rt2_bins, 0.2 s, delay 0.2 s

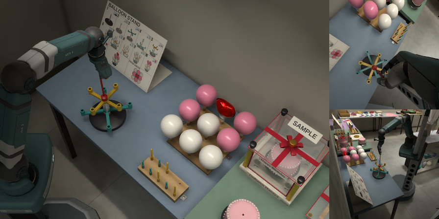R 319 457 336, -36 48 -80, 48 -64 -60, 6, tips 14 32 124, 16 60 124, 7 45 63. Base. Camera 574 -632 1597, 1 58 -82, 100 -1 1

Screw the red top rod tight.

0 128 129 129 127 128 212 242 128 128 128 128 128 128 128 128 128 128 128 128
